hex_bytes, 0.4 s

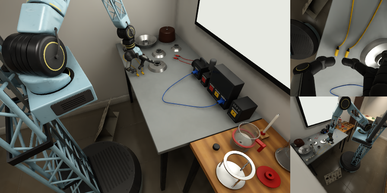R -98 712 948, 16 99 -5, 78 -9 62, 17, tips 0 -21 157, 30 124 157, 0 19 160, -30 123 159. Base. Camera 1562, -4 72 69, 100 6 0

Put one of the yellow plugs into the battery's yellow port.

8607FF8778047FB81EE39800800800800800800800800800800800800800800800
